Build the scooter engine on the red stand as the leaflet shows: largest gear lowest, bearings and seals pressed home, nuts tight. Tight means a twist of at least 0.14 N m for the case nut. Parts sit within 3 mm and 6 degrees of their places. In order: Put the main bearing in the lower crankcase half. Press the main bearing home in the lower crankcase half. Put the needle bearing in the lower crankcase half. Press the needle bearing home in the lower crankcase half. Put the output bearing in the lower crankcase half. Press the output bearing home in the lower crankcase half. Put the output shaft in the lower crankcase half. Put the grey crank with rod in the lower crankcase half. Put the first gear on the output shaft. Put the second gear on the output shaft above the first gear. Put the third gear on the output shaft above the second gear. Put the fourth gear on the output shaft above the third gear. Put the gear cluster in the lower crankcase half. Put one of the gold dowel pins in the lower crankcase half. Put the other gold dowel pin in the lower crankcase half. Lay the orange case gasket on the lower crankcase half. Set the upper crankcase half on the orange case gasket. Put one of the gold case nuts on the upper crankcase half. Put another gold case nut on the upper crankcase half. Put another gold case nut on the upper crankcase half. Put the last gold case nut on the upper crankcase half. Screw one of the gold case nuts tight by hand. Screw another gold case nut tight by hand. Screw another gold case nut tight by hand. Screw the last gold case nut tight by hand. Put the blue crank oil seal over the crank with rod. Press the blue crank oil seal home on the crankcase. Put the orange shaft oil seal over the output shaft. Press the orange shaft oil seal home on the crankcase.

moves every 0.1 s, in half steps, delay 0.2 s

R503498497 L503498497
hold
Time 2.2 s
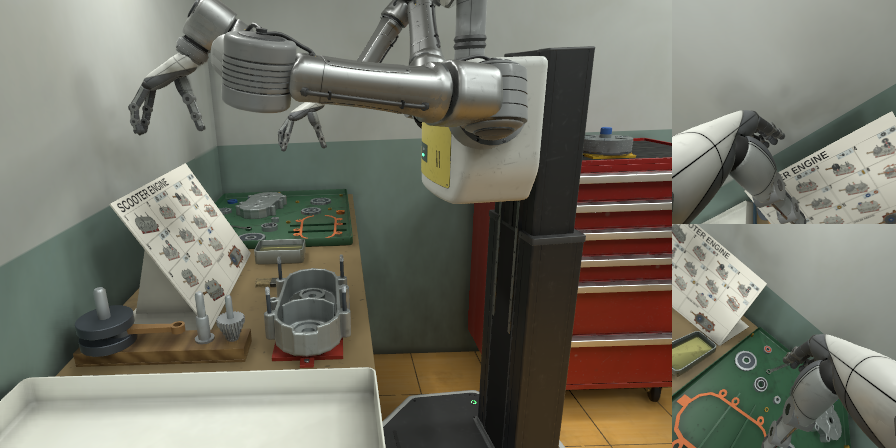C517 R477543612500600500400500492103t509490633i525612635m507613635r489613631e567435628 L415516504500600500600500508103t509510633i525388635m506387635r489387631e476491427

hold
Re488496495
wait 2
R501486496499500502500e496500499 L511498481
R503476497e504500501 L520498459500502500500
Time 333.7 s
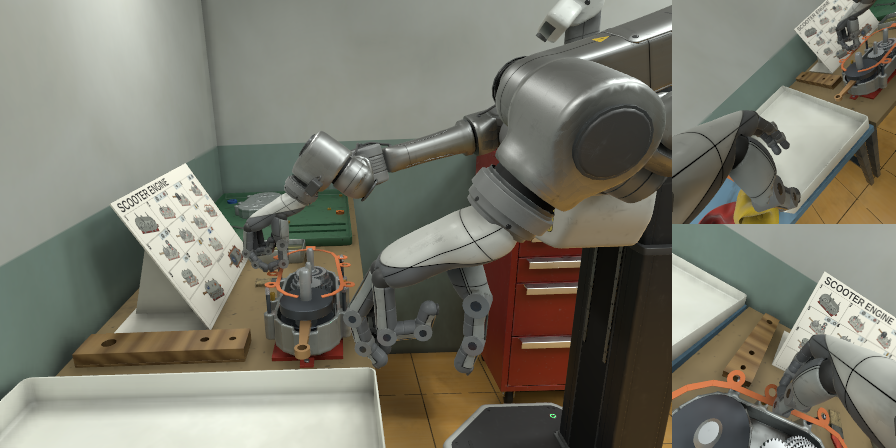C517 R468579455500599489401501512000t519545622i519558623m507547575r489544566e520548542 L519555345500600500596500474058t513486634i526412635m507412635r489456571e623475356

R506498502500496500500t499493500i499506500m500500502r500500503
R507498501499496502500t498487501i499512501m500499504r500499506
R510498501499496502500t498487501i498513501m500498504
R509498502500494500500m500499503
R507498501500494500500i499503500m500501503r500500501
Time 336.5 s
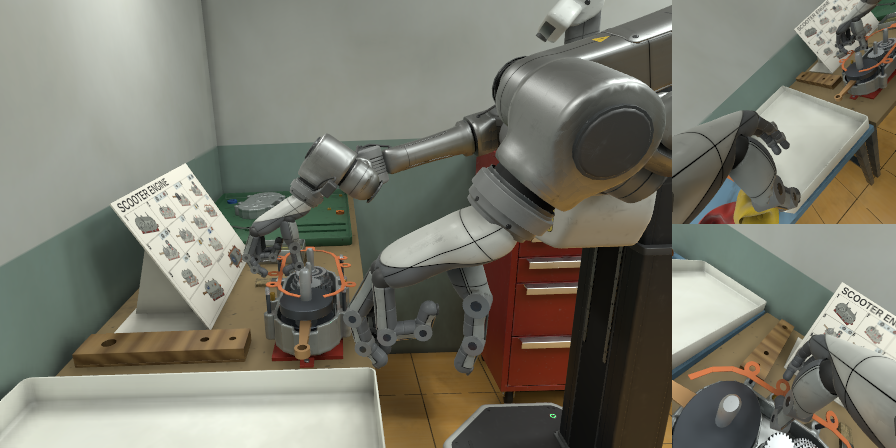C517 R472580451500599488400500495013t516530622i518572624m507547580r489543571e520549544 L519555345500600500596500474058t513486634i526412635m507412635r489456571e623475356

Rt501505500
Rt501506500
Rt500501499i500498499
Rt500504498i501494498m500500499r500500499
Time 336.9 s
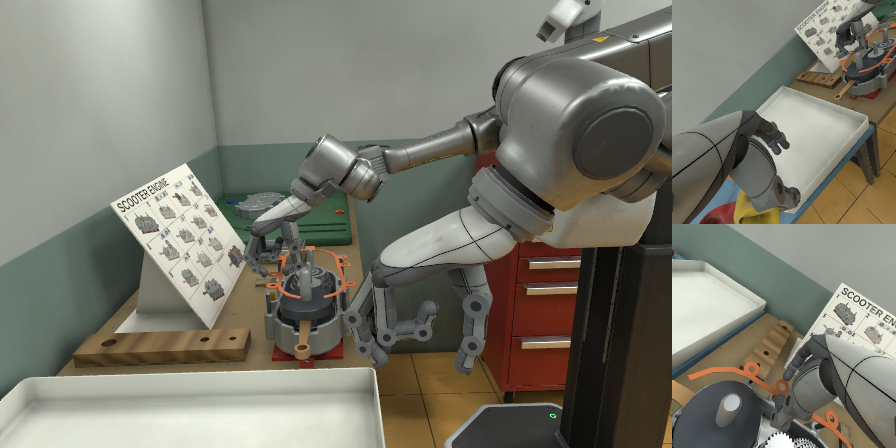C517 R472580451500599488400500495010t517533623i518572624m507547580r489543571e520549544 L519555345500600500596500474058t513486634i526412635m507412635r489456571e623475356

Rt500504498i501493498m500500497r500500497
Rt500505499m500500496
Rt500505499m500500496r500500497
Rm500500497r500500497
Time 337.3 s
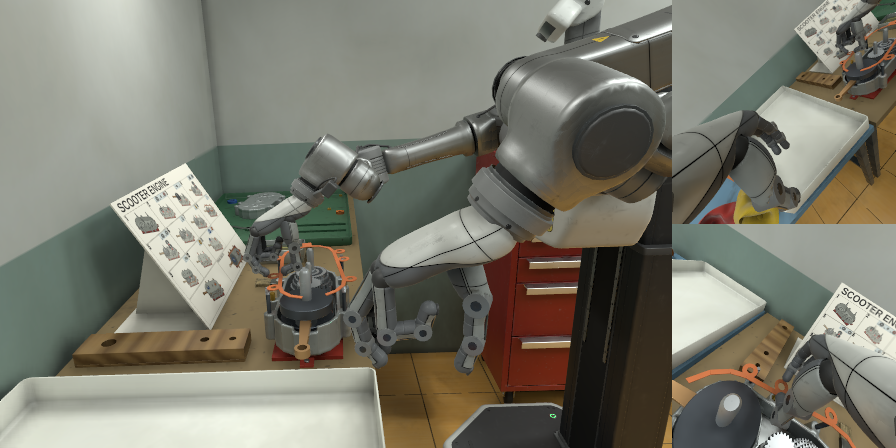C517 R472580451500599488400500495008t517534622i518569623m507547577r489544569e520549544 L519555345500600500596500474058t513486634i526412635m507412635r489456571e623475356

Rm500500497r500500497
Rm500500497r500501497
R500498503
R499494504500504500500m500501498r500501498
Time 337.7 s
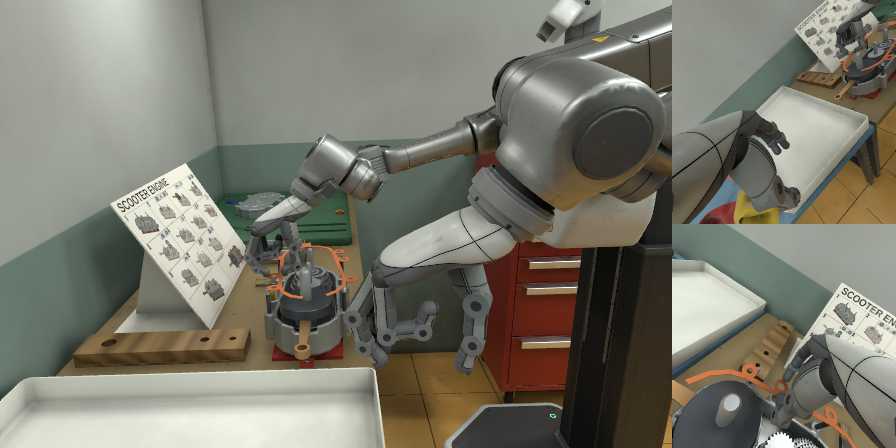C517 R472580451500599488400500495008t517534622i518570624m507547573r489544565e520549544 L519555345500600500596500474058t513486634i526412635m507412635r489456571e623475356

R498492509500510500500
R498492509500512500500
R496496510500512500500
R496498507500510500500
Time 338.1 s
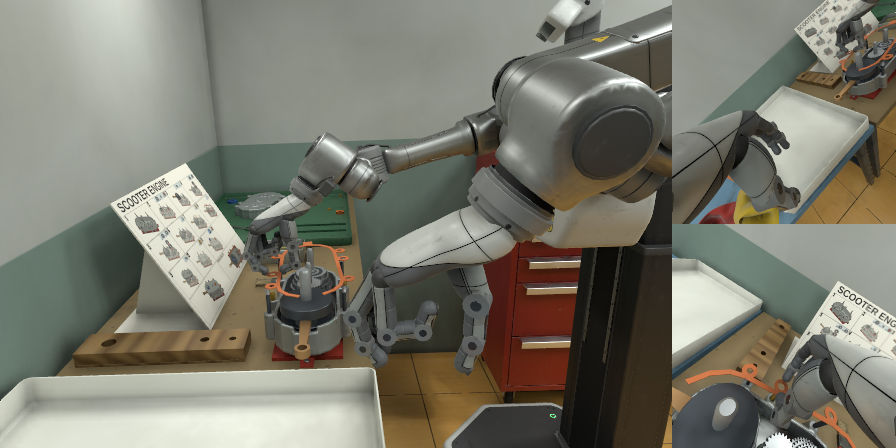C517 R471579452500599488400500500008t517534622i518570624m507548571r489545563e520549543 L519555345500600500596500474058t513486634i526412635m507412635r489456571e623475356

R498498506500508500500
R502500504
R502502504500502500500
R503504503
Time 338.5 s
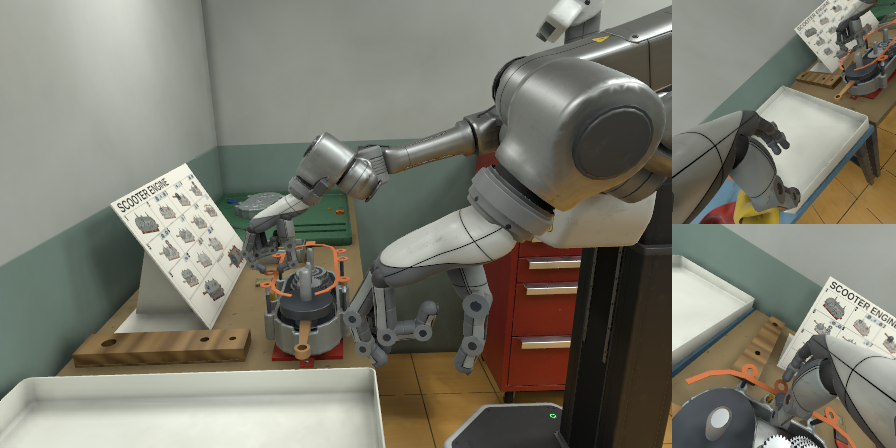C517 R470579454499599488400500506008t517534622i518570624m507548571r489545563e520549542 L519555345500600500596500474058t513486634i526412635m507412635r489456571e623475356

R502504501
R502506501
R502506501
R503504503
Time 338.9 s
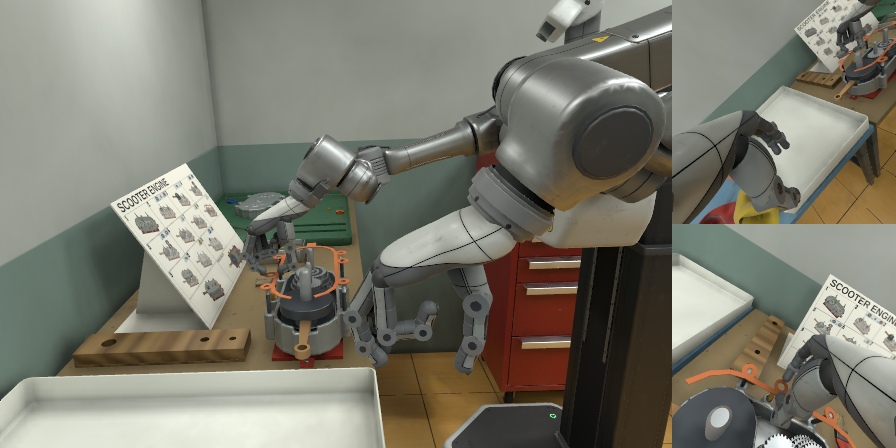C517 R470581454499599488400500507008t517534622i518570624m507548571r489545563e520550542 L519555345500600500596500474058t513486634i526412635m507412635r489456571e623475356

hold
hold
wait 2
R502502501
R502508501
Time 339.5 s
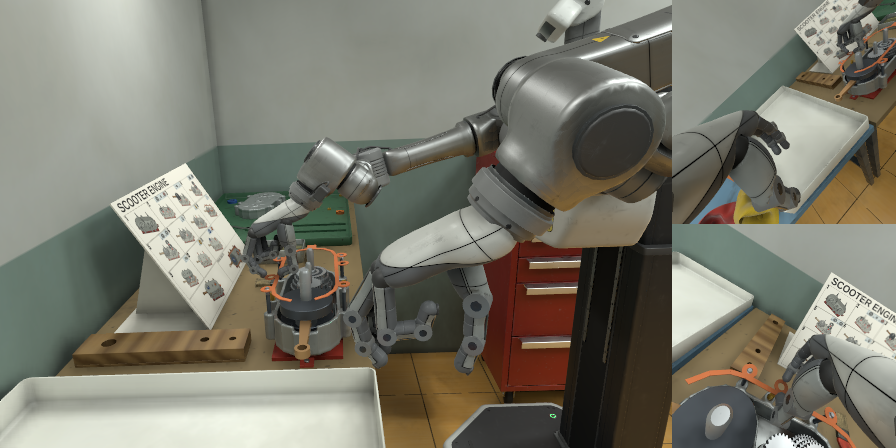C517 R470582454499599488400500507008t517534622i518570624m507548571r489545563e521551542 L519555345500600500596500474058t513486634i526412635m507412635r489456571e623475356

R502512501499500502500
R503514503500500503500
R503516503502500504500e501504498
R504520501502500507500e501504498
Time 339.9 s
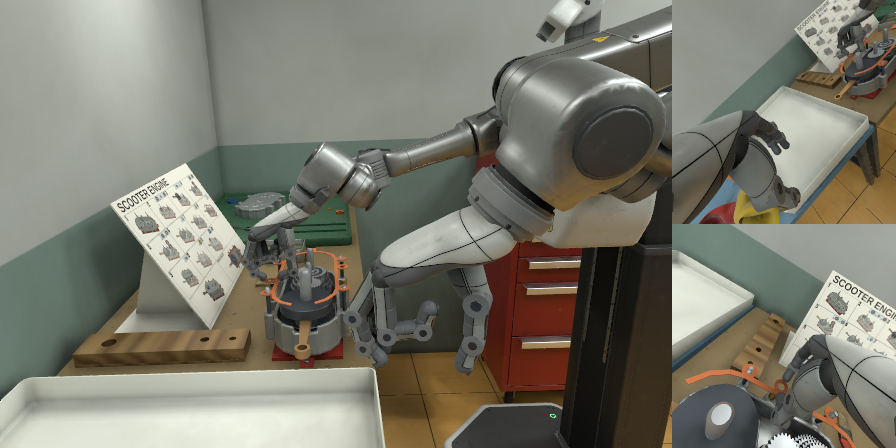C517 R470584454498599488400499507008t517534622i518569624m507548571r489545563e521552543 L519555345500600500596500474058t513486634i526412635m507412635r489456571e623475356

R503520500
R502518501502500504500
R502516501
R503516503
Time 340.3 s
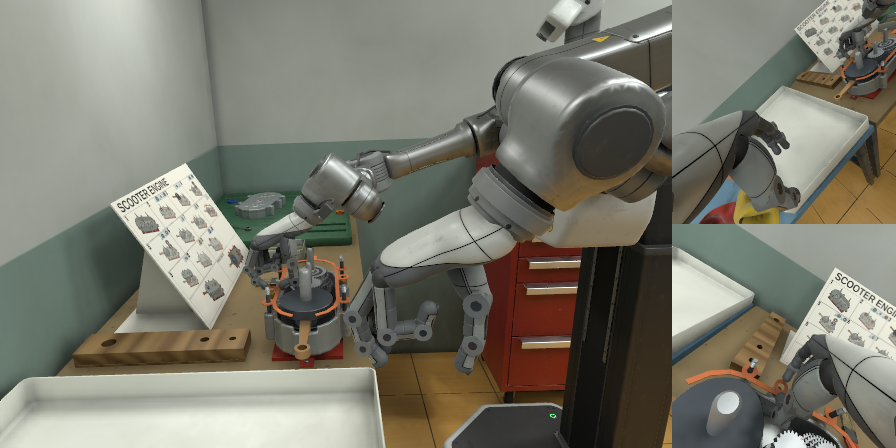C517 R470589453495599490400495507008t517534622i518569624m507548571r489545563e521554543 L519555345500600500596500474058t513486634i526412635m507412635r489456571e623475356

R503514503
R502510501
R502504501
hold
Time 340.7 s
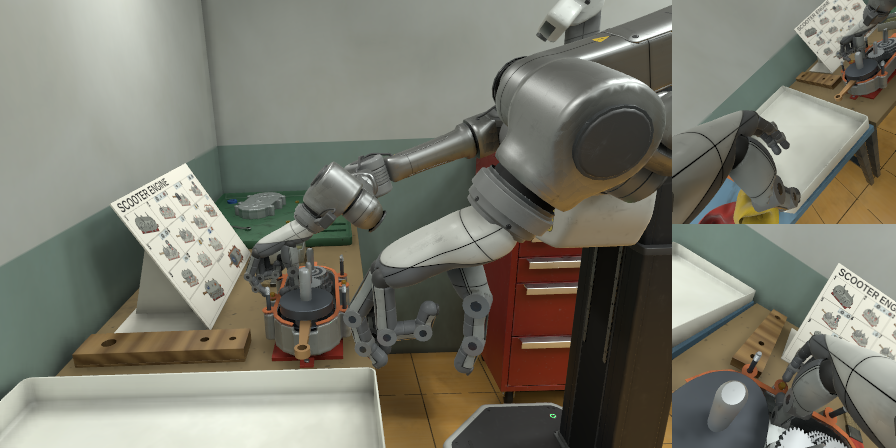C517 R470592453494599490400495507008t517534622i518569624m507548571r489545563e522556543 L519555345500600500596500474058t513486634i526412635m507412635r489456571e623475356

hold
Rt501503499i501497499
Rt500501500i500499500
Rt500499500i500501500
hold
Rt500498500i500502500
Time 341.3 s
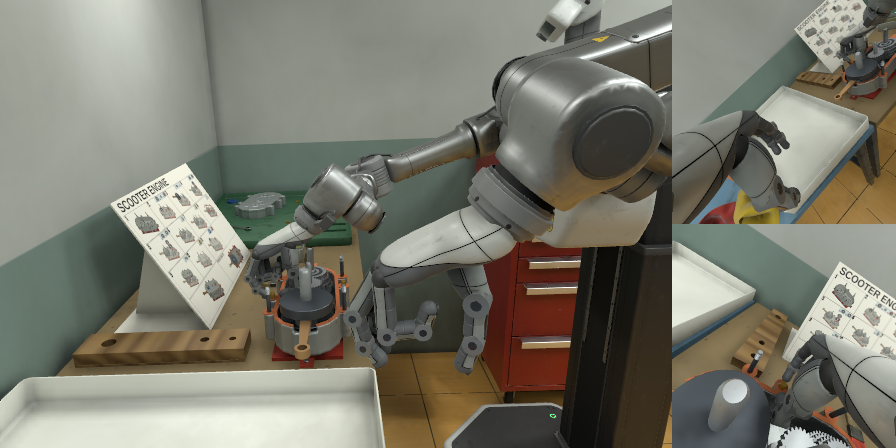C517 R470592453494599490400495507008t517534622i518570624m507548571r489545563e522556543 L519555345500600500596500474058t513486634i526412635m507412635r489456571e623475356

hold
Rt499497500i499503500
Rt499493500i499505500m500500503r500499502
Ri499504500m500499506r500499505
Ri500502500m500500506r500499506
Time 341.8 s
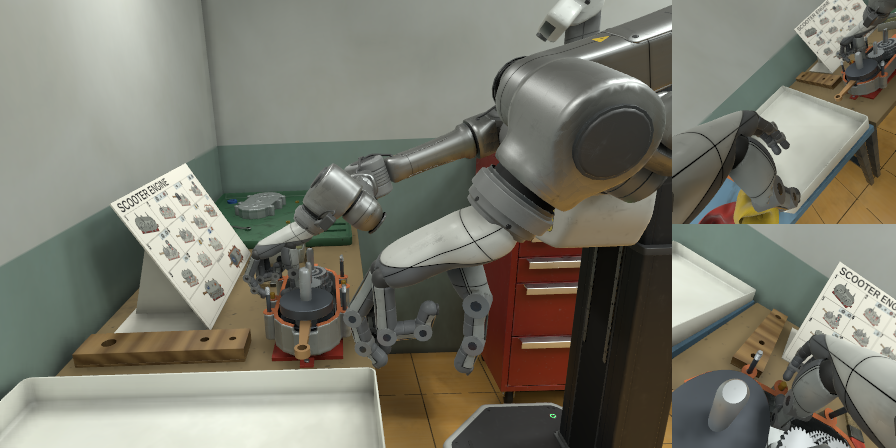C517 R470592453494599490400495507015t516530622i517574624m507548572r489545563e522556543 L519555345500600500596500474058t513486634i526412635m507412635r489456571e623475356

R502494501m500500505r500500505
R503476503m500500503r500500503
R503454503m500500502r500500502
R500428506500502500500
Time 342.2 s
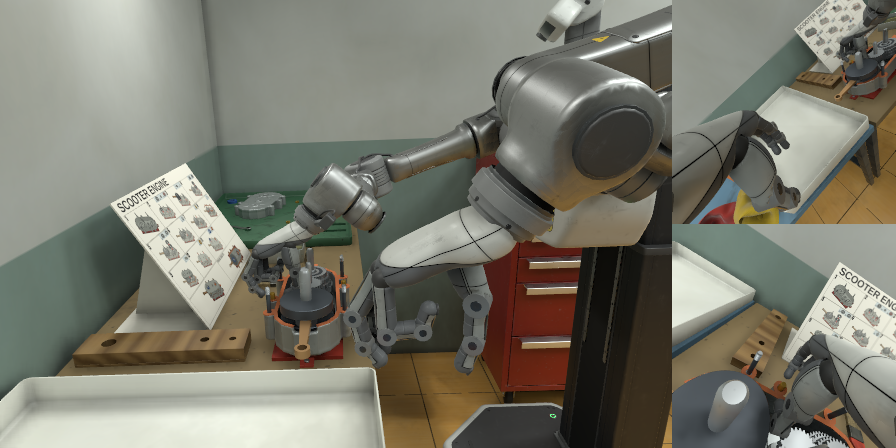C517 R470591453494599490400495507020t516526622i517576624m507547579r489544570e522555543 L519555345500600500596500474058t513486634i526412635m507412635r489456571e623475356

R501416514m500500501e487454502
R501424548500502500500e487462534
R497448585e491480569
R496474611501504498500e498496588
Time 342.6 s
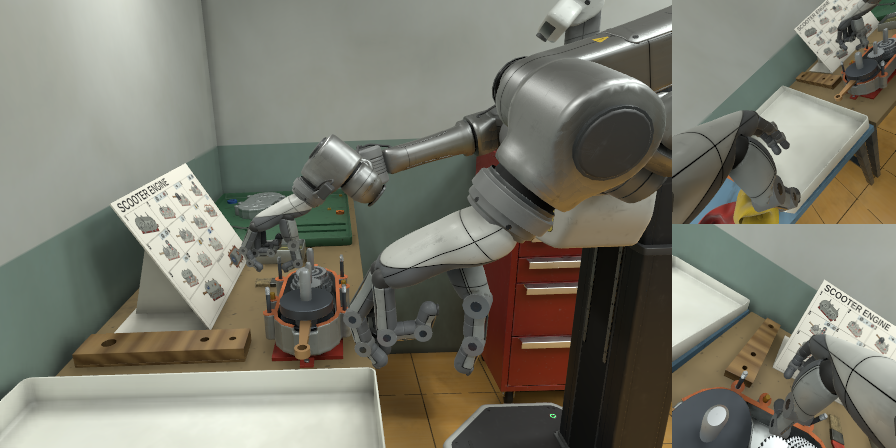C517 R470575457494599490400495508020t516525622i517576624m507547580r489544571e519547546 L519555345500600500596500474058t513486634i526412635m507412635r489456571e623475356

R495490618
R497498616504504498500
R497500616504504498500
R497500616e521504598
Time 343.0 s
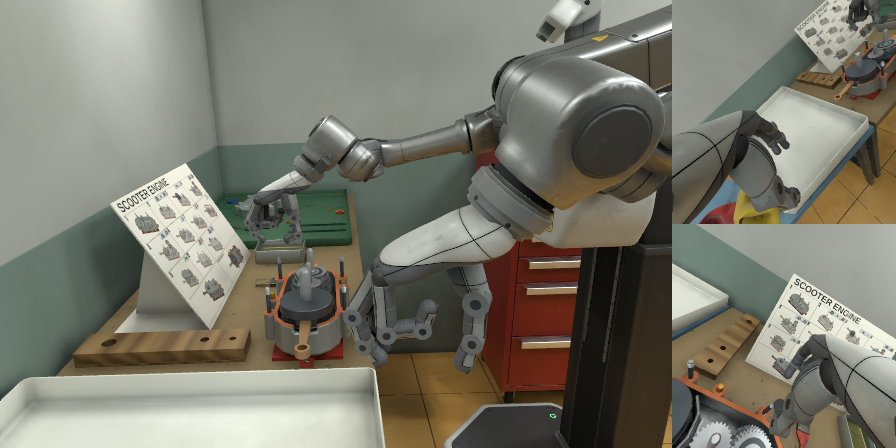C517 R468572481494599491401495510020t516525622i517576624m507547580r489544571e520548566 L519555345500600500596500474058t513486634i526412635m507412635r489456571e623475356

R495500618501504498500e525502596
R495500618501504498500e531502593
R497500616501504498500e534500588
R497498616503504500500e539496587
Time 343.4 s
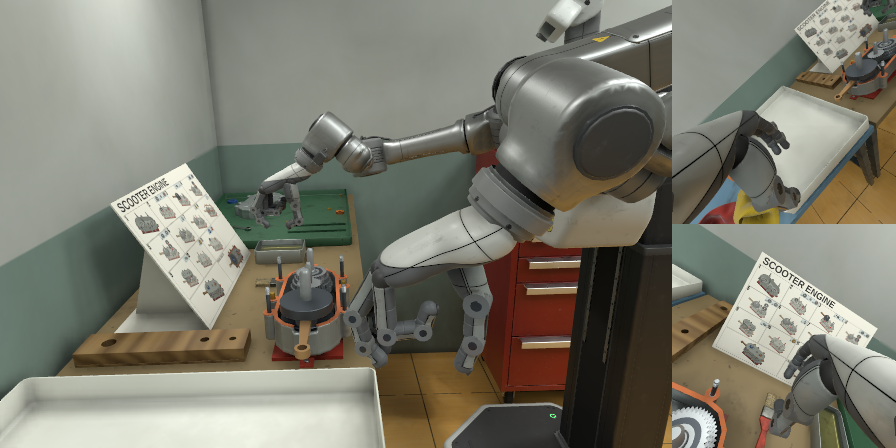C517 R467572505494600492401495513020t516525622i517576624m507547580r489544571e526549586 L519555345500600500596500474058t513486634i526412635m507412635r489456571e623475356

R497500616e543494585
R497500616501502498500
R497500616501504498500
R495498615
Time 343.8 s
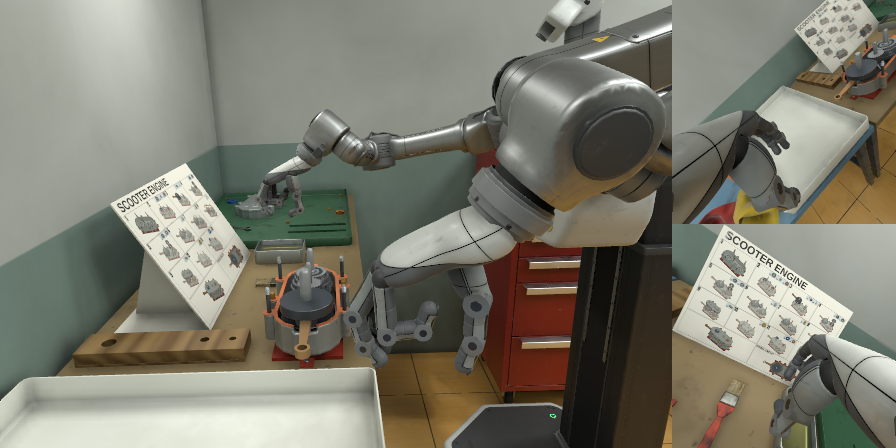C517 R467573526494600494401495514020t516525622i517576624m507547580r489544571e533548601 L519555345500600500596500474058t513486634i526412635m507412635r489456571e623475356

R495498615503504500500
R497498616e556478567
R497498616503504500500
R498498615
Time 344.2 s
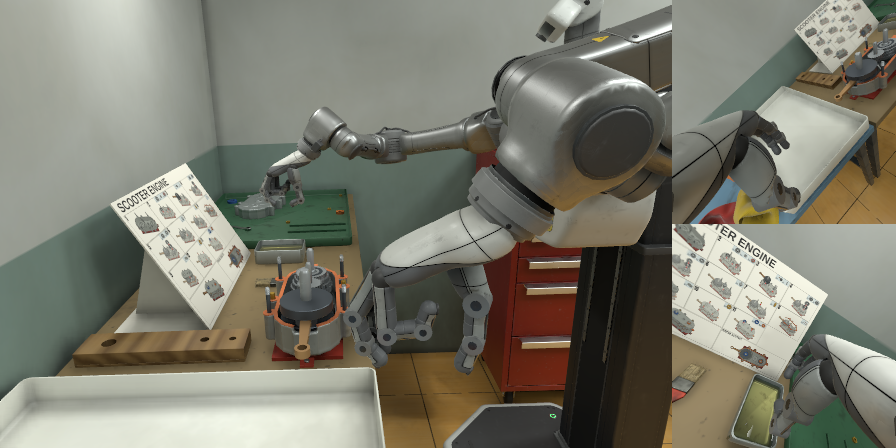C517 R465573553495600495402496517020t516525622i517576624m507547580r489544571e547546620 L519555345500600500596500474058t513486634i526412635m507412635r489456571e623476356

R497500614
R497500616501504498500
R497500616
R495498615502504501500
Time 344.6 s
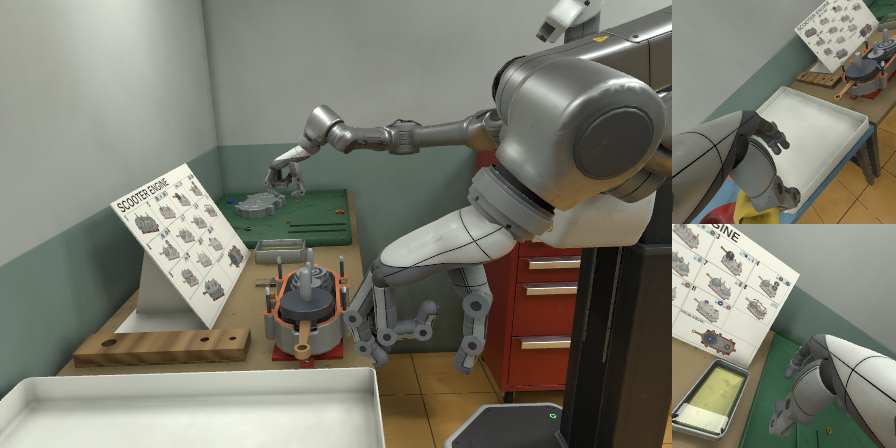C517 R464573574495600496402496518020t516525622i517576624m507547580r489544571e556543629 L519555345500600500596500474058t513486634i526412635m507412635r489456571e623476356

R495498615502504501500
R497498616503504500500e543472527
R497498616
R498498615503504500500
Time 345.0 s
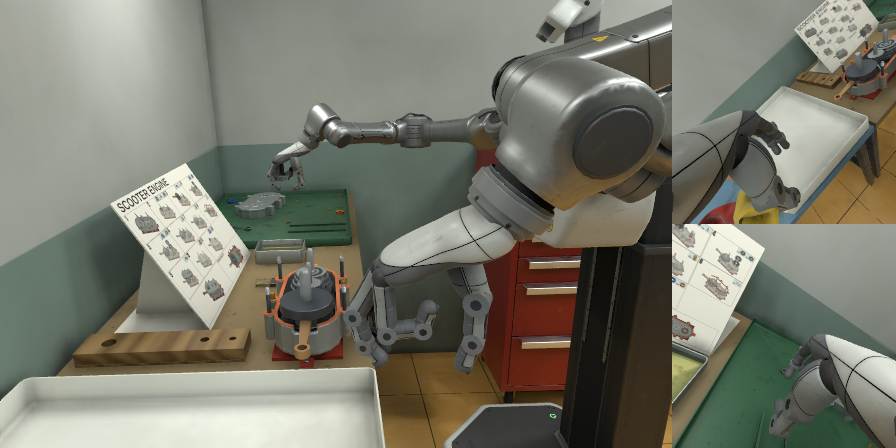C517 R463573598495600497402496521020t516525622i517576624m507547580r489544571e567539637 L519555345500600500596500474058t513486634i526412635m507412635r489456571e623476356

R498500615
R497498614502504501500
R495500615
R495498615503504500500
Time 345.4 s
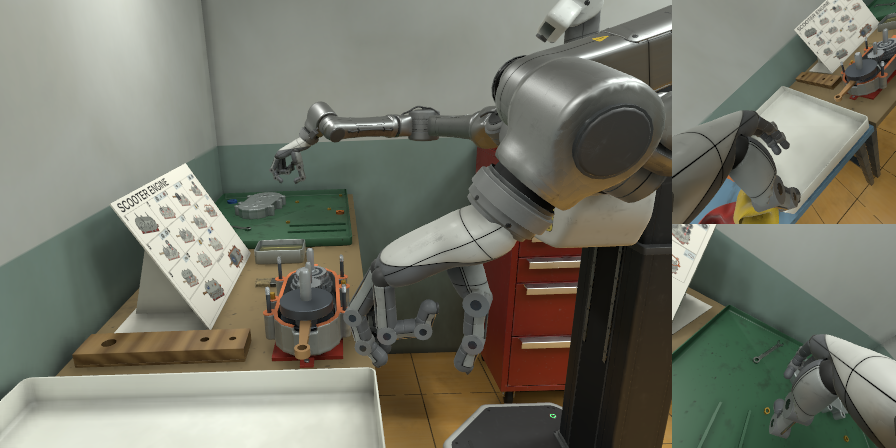C517 R462573623496600498403497523020t516525622i517576624m507547580r489544571e575534641 L519555345500600500596500474058t513486634i526412635m507412635r489456571e623476356

R497500614503504500500
R497510606504504501500
R498524597504504501500
R498542572503504500500
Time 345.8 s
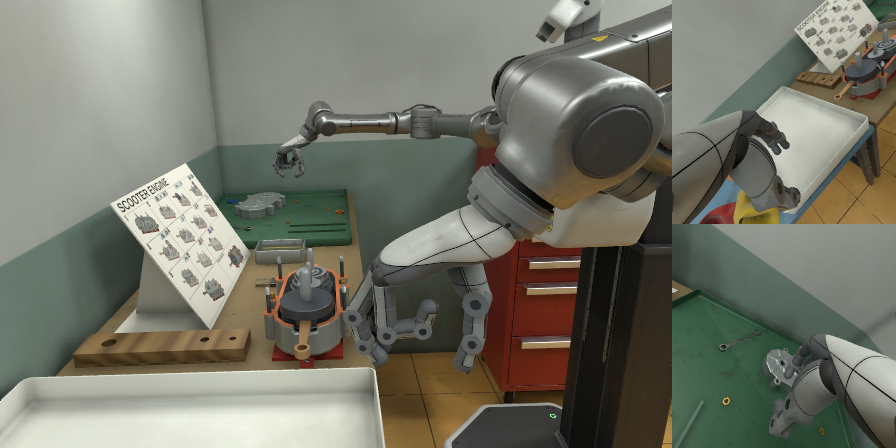C517 R461574650496600499403496525020t516525622i517576624m507547580r489544571e576533642 L519555346500600500596500474058t513486634i526412635m507412635r489456571e623476356

R497554546
R499556520e495524493
R502548507502502501500e497518497
R503528500
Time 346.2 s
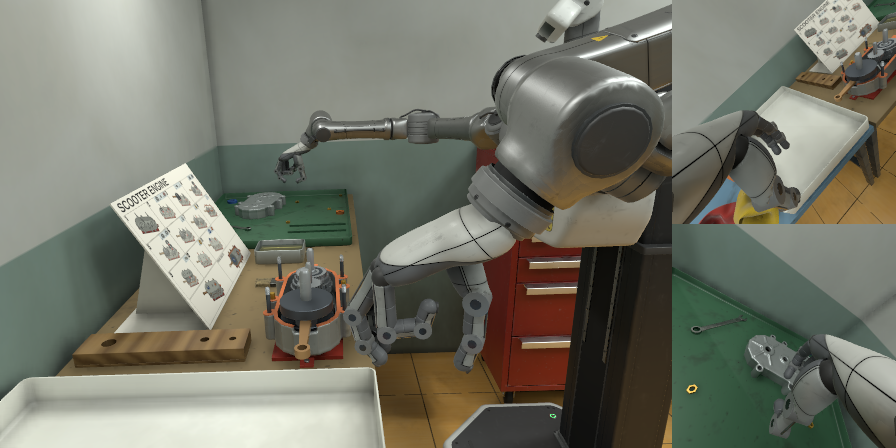C517 R460583661497600500404497527020t516525622i517576624m507547580r489544571e574536641 L519555346500600500596500474058t513486634i526412635m507412635r489456571e623476356

hold
hold
hold
hold
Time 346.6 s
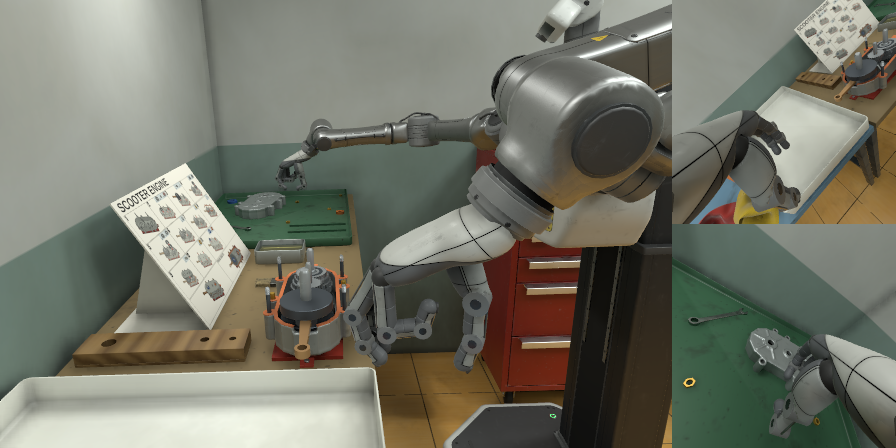C517 R460588661496600500404496528020t516525622i517576624m507547580r489544571e575538640 L519555346500600500596500474058t513486634i526412635m507412635r489456571e623476356

hold
hold
R503498497
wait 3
Rt500499501i500503501m500500501
Rt497487508i500520503m499505514r499500506
Rt494468510i502543499m498531536r498511531
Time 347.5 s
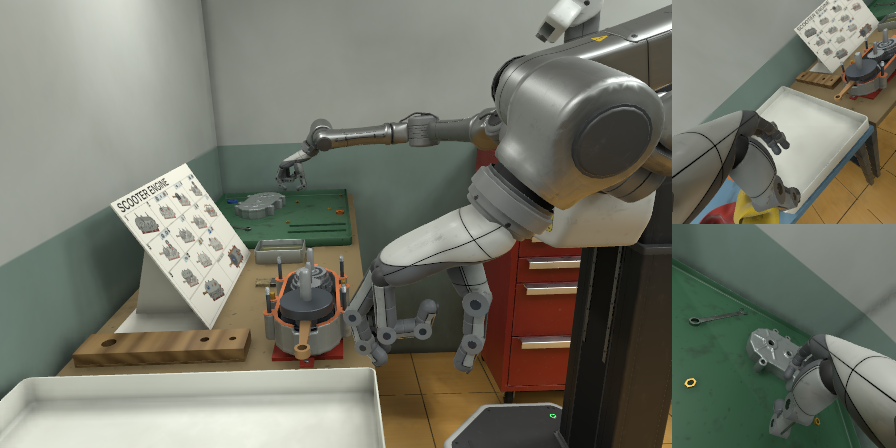C517 R460588661496600501404496528020t515525623i517577624m507547580r489544571e575538641 L519555346500600500596500474058t513486634i526412635m507412635r489456571e623476356

Rt492452500i505551491m498567536r497552549
Rt493450484i508543485m501583515r498589531
Rm502561495r501584501
Rm501530490
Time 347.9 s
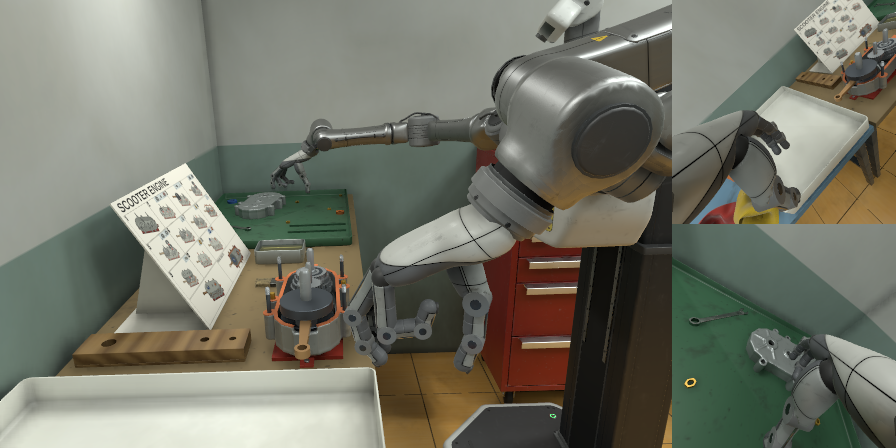C517 R460588661496600500404496528103t508484630i521627621m505597622r487575618e575538641 L519555346500600500596500474058t513486634i526412635m507412635r489456571e623476356

Rr502516491
Rt500497496r501504497
hold
B504498500
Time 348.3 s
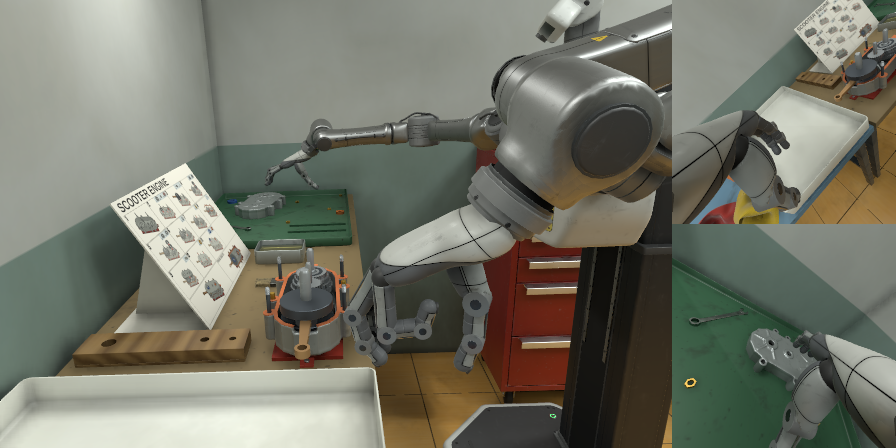C517 R460588661496600500404496528103t506461616i525642612m506642613r488643609e575538641 L519555346500600500596500474058t513486634i526412635m507412635r489456571e623476356

B514493500
B528487500
R495506503 B540481500
B547477499
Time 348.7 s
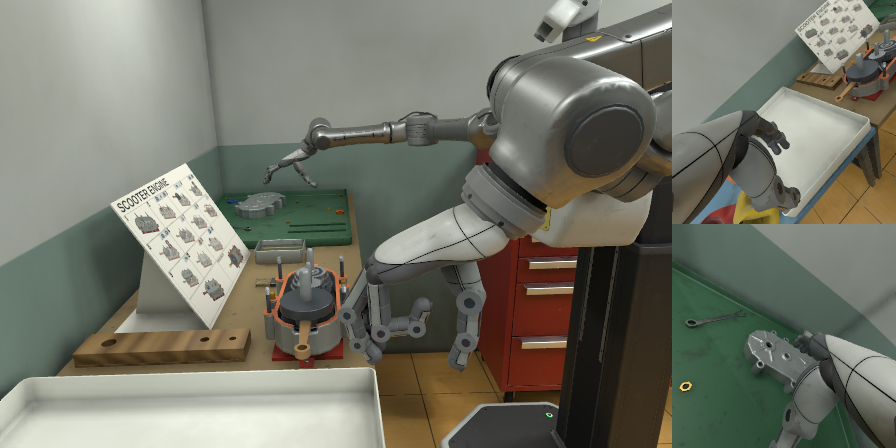C517 R456587663495600501404495528103t506461615i525642612m506642612r489643608e569538643 L515555348499600500596501474058t513486634i526412635m507412635r489456571e617476359

B548476499
B544478499
B534483500
B520490500
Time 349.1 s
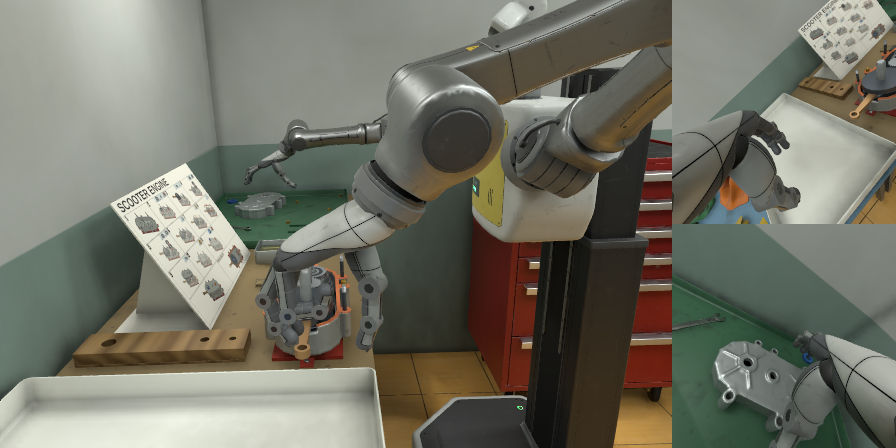C517 R437589673496600500404496528103t506461615i525642612m506642612r489643608e554538651 L495555357500600500596500474058t513486634i526412635m507412635r489456571e602476366

hold
hold
hold
hold
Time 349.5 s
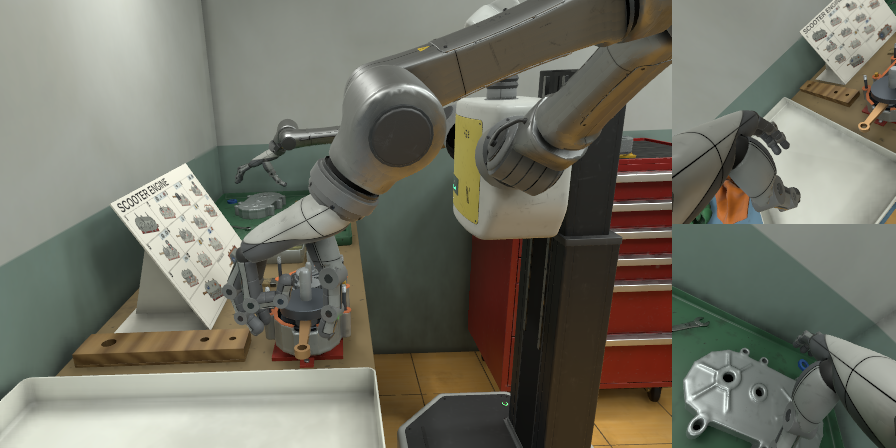C517 R431587676496600500404496528103t506461615i525642612m506642612r489643608e546538656 L489555361500600500596500474058t513486634i526412635m507412635r489456571e593475371

hold
hold
hold
hold
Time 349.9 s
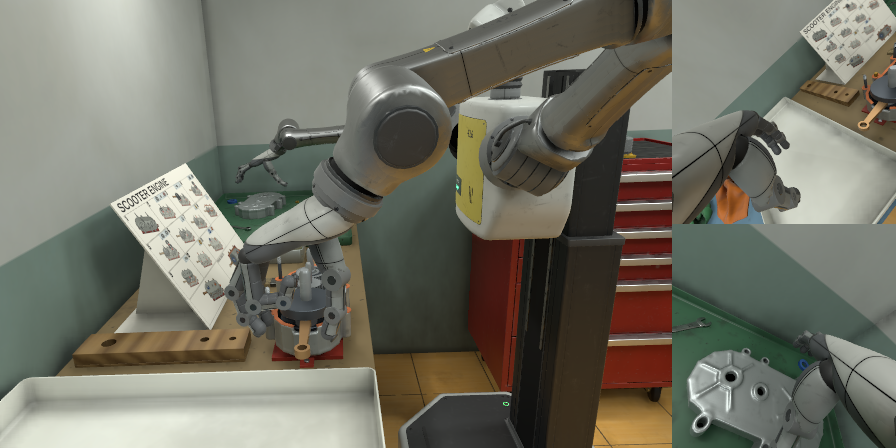C517 R431588676496600500404496528103t506461615i525642612m506642612r489643608e545538656 L489555361500600500596500474058t513486634i526412635m507412635r489456571e593476371

hold
hold
R494502498i500499501m500499501r500499502
R490504494t500503502i500495505m500496505r500495505
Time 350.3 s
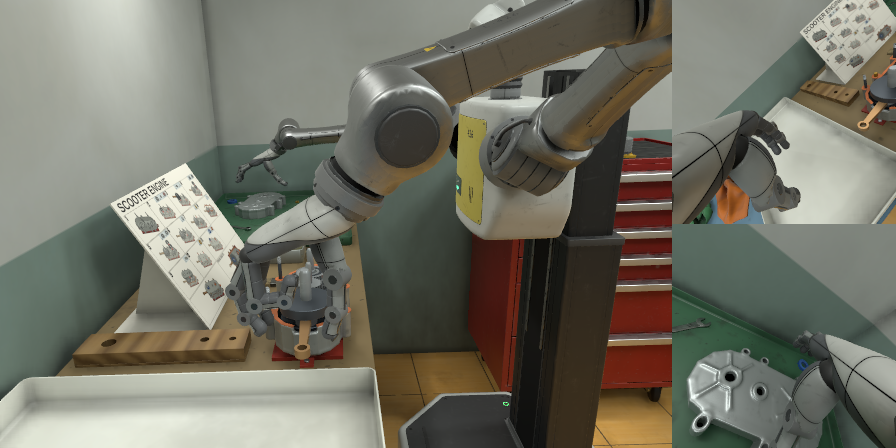C517 R431588676496600501404496528103t506461615i525642612m506642612r489643608e545538656 L489555361500600500596500474058t513486634i526412635m507412635r489456571e593476371

R491502495503498500500t501507505i500492508m500492508r500492508
Rt501508508i500490509m500490509r500490509
R501496498500500500500t501511509i500494505m500492507r500492507
Rt500503503i500494504m500495504r500495504
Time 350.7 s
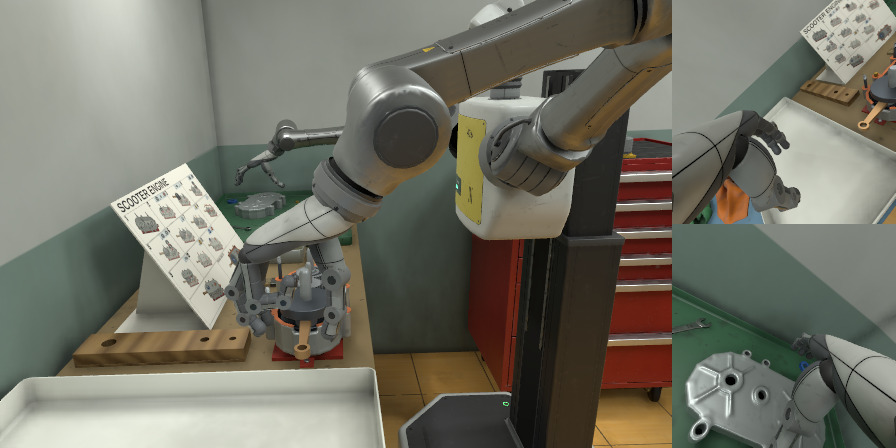C517 R429588675496600502404496527103t506467620i525634620m506634620r489635616e543539655 L489555361500600500596500474058t513486634i526412635m507412635r489456571e593476371

R503498500t500504502i500496503m500496503r500496503
Rt500501501i500499501m500499500
Rt499504503i500498501m500499500
Rt500499500i500499501m500499501
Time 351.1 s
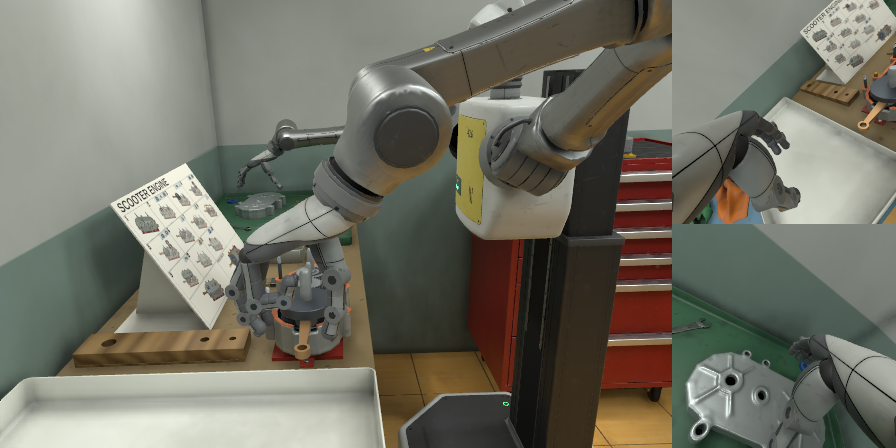C517 R429588675496600501404496527103t507472625i525628624m506629625r489629621e543539655 L489555361500600500596500474058t513486634i526412635m507412635r489456571e593476371

Rt500499499i499500500m500501500
Rt499501500i500498501m500499500
R501500498t500501500i500500501m500499501
R501510498t500502501i500499501m500499501
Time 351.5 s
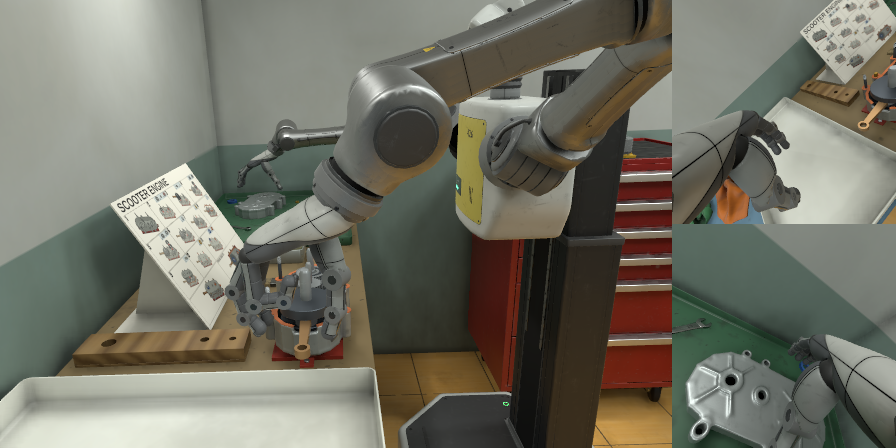C517 R429588675496600501404496527103t507474626i525628625m506628625r489628622e543539655 L489555361500600500596500474058t513486634i526412635m507412635r489456571e593476371

R500524497t499508503i500495502m500497501
R500536497500502500500t500500499i500500499m501500500
R498542496t500498499i500502499
R500542497
